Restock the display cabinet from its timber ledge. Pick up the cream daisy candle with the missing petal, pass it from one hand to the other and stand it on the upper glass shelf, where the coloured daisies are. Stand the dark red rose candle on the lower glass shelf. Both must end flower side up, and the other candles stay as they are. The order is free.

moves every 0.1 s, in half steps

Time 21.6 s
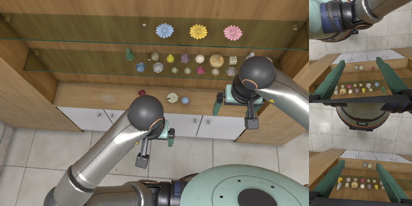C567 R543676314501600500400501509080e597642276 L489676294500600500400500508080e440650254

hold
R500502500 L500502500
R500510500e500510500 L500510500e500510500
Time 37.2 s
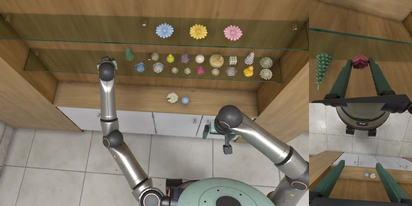C567 R543740315501600500400501509080e597707276 L428764418482571568403500474042e439765321

L503526506
hold
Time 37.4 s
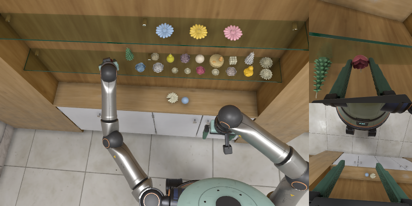C567 R543740314501600500400501509080e597707276 L429767418481571568403500474042e438768320

hold
hold
hold
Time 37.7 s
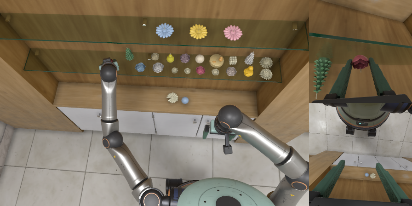C567 R543740314500600500400501509080e597707276 L429767418482571568403500474042e438768320

hold
L498500500
hold
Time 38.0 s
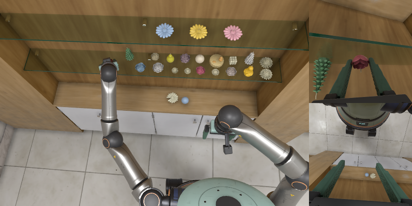C567 R543740314500600500400501509080e597707276 L429767418482571568403500474042e438768320

L498500498
hold
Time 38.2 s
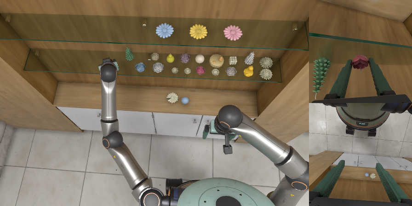C567 R543740314500600500400500509080e597707276 L428767418482571568403500474042e438768320

L500500500
hold
L500502500
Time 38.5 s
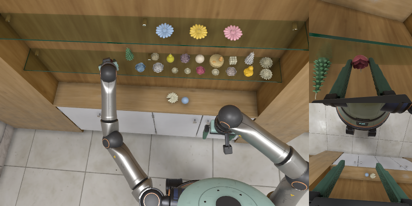C567 R543740314500600500400501509080e597707276 L428767418482571568403500474042e438768320

L500506500
L500508500
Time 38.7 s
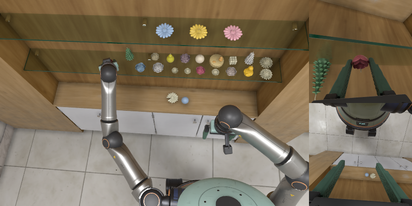C567 R543740314500600500400501509080e597707276 L428768418482571568403500474042e438768320

L500508500
L500510500
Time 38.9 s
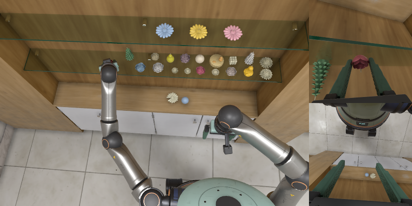C567 R543740314500600500400501509080e597707276 L428769418482571568403500474042e438769320

L500510500
L500508500
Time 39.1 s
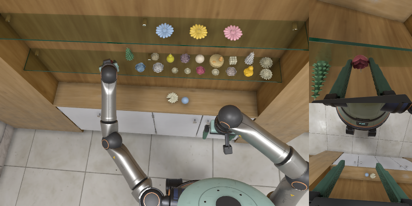C567 R543740314500600500400501509080e597707276 L428769418481570569403500474042e437769320

L500500500
hold
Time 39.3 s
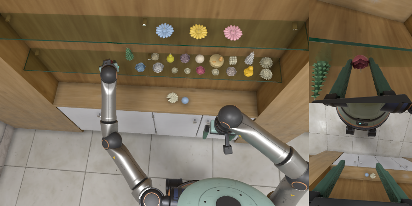C567 R543740314500600500400501509080e597707276 L428769418482571568403500474042e437769320

hold
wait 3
L500500500500500500518
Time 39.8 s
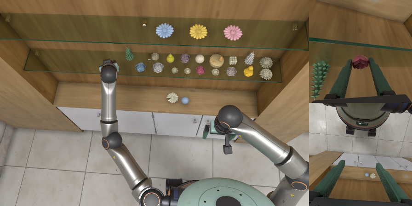C567 R543740314500600500400501509080e597707276 L428769418482571568403500474042e437769320

hold
hold
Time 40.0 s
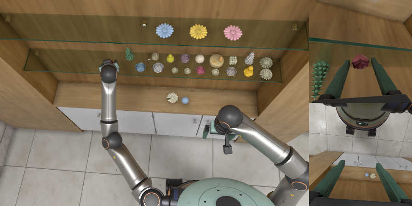C567 R543740314500600500400501509080e597707276 L428769418482571568403500474058e437769320

hold
hold
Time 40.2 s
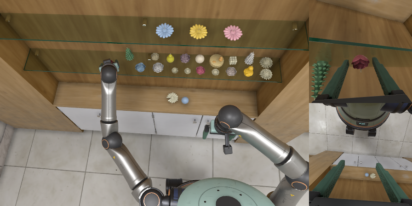C567 R543740314500600500400501509080e597707276 L428769418482571568403500474060e437769320

L503490493
L505474481500500500520
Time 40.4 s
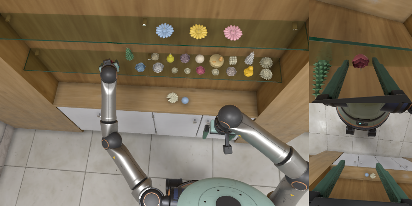C567 R543740314500600500400501509080e597707276 L429768417482571568403500474061e437769320

L510456462
L515442443
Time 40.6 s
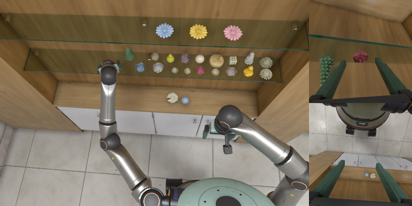C567 R543740314500600500400501509080e597707276 L430763412481571568403500474079e436768318

L522448424498496498500e469484470
L530468408495492497500e460484462
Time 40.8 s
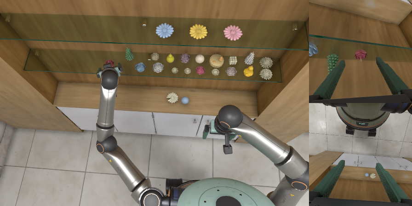C567 R543740314500600500400500509080e597707276 L433757403481571567404500472080e433766315

L541506413491490495500e464500467
L554546433489490496500e477518479
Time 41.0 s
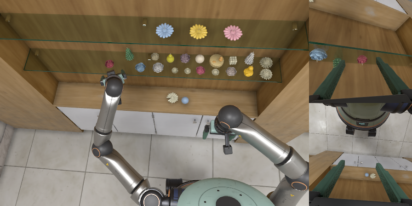C567 R543740314500600500400501509080e597707276 L438759394479574565405501469080e428766311

L560574458491490495500
L559588479491490495500
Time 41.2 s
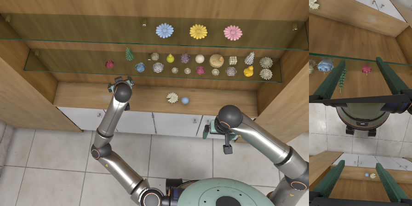C567 R543740314500600500400500509080e597707276 L445768390478576562406501465080e426769310

R505504505504498499500 L561596488491490495500
R512512514510496500500 L560596493491492497500
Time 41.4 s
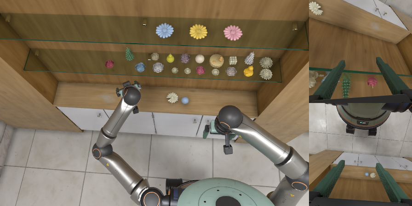C567 R544741315501600502400500508080e597707276 L451779389477578558408501461080e427773311

R522522525517492503500e547500505 L560594495493492497500
R530530536525490504500e566506508 L562594494493492497500
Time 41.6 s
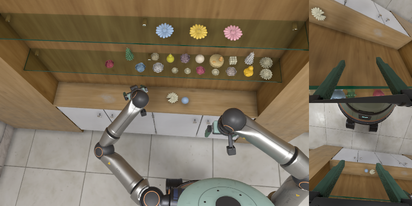C567 R546744319499600509400499504080e602707276 L458789388476579556409501458080e428777312

R535536545529488504500e575514511 L562592498493492497500
R538538551531486505500e580526518 L563590502493492495500
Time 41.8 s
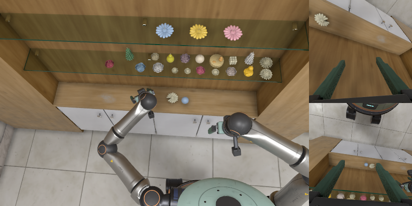C567 R550748324497598520400497499080e610709277 L465799388475581553410501455080e430781314

R539538553533486505500e582534522 L564588508493492495500
R541536554535486505500e580540520 L569590512493492497500
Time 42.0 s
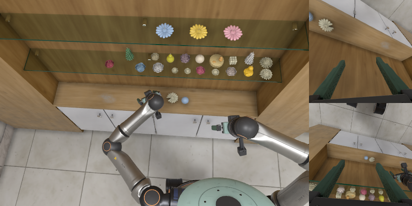C567 R555752330493594533400495493080e619712280 L472809389475583550412502453080e434785317

R539534557533486505500e572536507 L568584518493492497500
R540536559533486505500 L568582522493492497500e554516532
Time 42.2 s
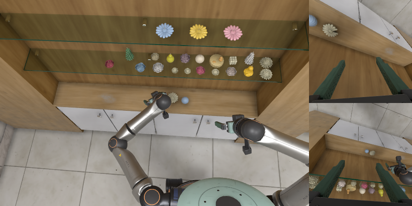C567 R559756336489589544401494487080e627716281 L480819391474585546414501450080e440788321

R540536559533486505500 L569580526493492497500e560516531
R540534561533486505500 L571578529493492497500
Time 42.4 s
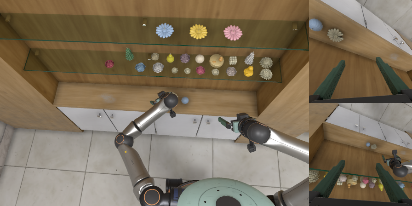C567 R563760343484583554402495480080e635720280 L488828394473586543416501447080e447790324

R538532561533486503500 L570578532493492497500
R538532561533486503500 L570576534495492497500
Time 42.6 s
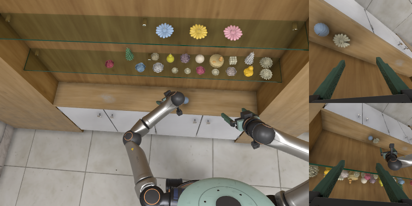C567 R567764349480575563403496474080e641725280 L495836398473588540417500444080e455793328

R536530559533486505500 L570574532495494497500
R535528557531488505500 L565572528495494497500
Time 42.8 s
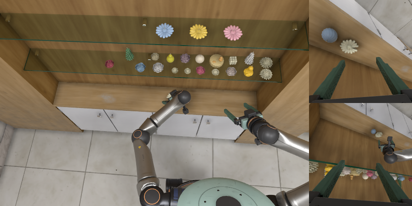C567 R571767356475566571405498469080e647731280 L503844402473589537419500441080e465795330

R527522546523490503500 L552556524495494497500
R519516533516492501500e521526495 L537540516
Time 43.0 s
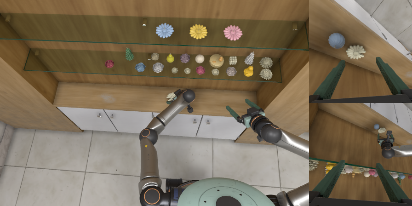C567 R574770361472560574406499465080e652737279 L508850404473590535420499439080e474796331

R511508519510496500500 L520520509500500498500
L507508505
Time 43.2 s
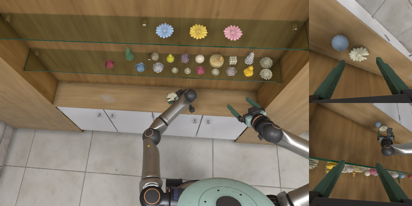C567 R574770362471558576407500464080e653738279 L510852405473590535420500439080e478797331

hold
hold
L498502500
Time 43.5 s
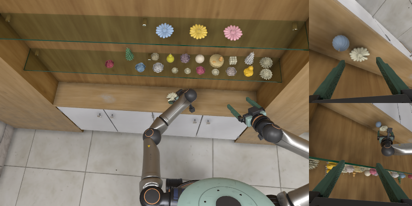C567 R575770362471558576407500464080e653738279 L510852405473590535420500440080e478797331

L497512507
L494524513
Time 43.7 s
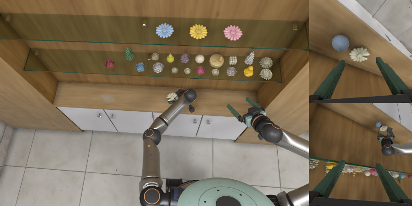C567 R574770362471558576407500464080e653738279 L510853406473590535420500440080e479797331

L491536520
L489544522
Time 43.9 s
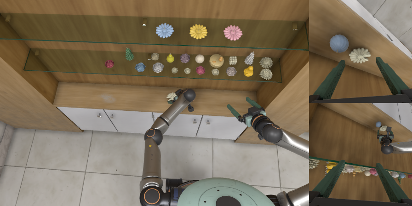C567 R574770362471558576407500464080e653738279 L509857408473590535420500439080e481798331

L489542520500500500500
L492532513
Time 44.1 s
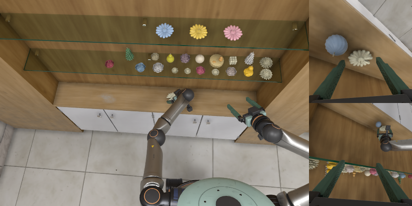C567 R574770362471558576407500464080e653738279 L507862410473590535420500439080e484799330

L493524509
L495518507
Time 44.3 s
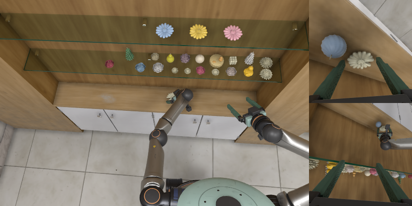C567 R574770362471558576407500464080e653738279 L506864411473590535420500439080e486799330

L497510505
hold
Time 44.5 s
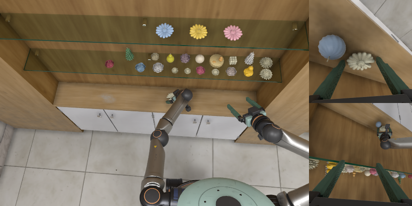C567 R574770362471558576407500464080e653738279 L506866412473590535421500439080e487799330

hold
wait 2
L500500500500500500493
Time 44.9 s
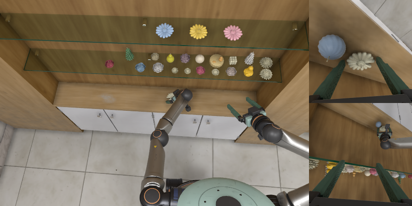C567 R574770362471558576407500464080e653738279 L506866412473590535420500439080e487799330

hold
L500500500500500500493
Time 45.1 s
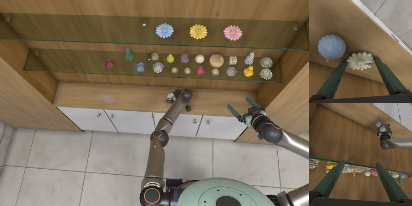C567 R574770362471558576407500464080e653738279 L506866412473590535420500439073e487799330

hold
L500500500500500500493
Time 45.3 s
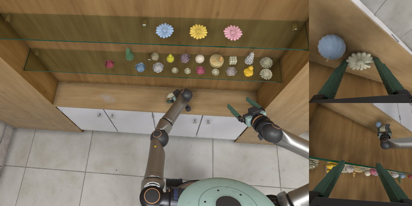C567 R574770362471558576407500464080e653738279 L506866412473590535420500439069e487799330

hold
L500500500500500500493
hold
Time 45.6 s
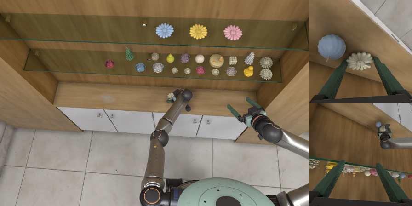C567 R574770362471558576407500464080e653738279 L506866412473590535420500439068e487799330

L500492500
L500476500
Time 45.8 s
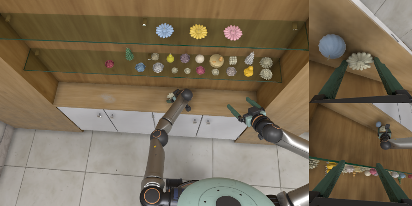C567 R574770362471558576407500464080e653738279 L506864412473590535420500439068e487799330

L500460502
L500446502
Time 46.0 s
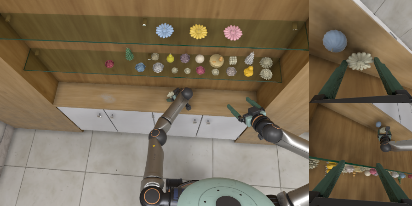C567 R574770362471558576407500464080e653738279 L506859412473590535420500440068e485798331

L500444500
L500458498
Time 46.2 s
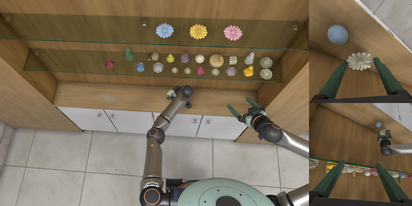C567 R574770362471558576407500464080e653738279 L506853412473590535420500440068e483795331

L500474500
L500490500
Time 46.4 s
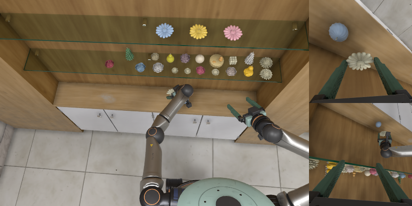C567 R574770362471558576407500464080e653738279 L506851412473590535420500439068e482794332

hold
hold
hold
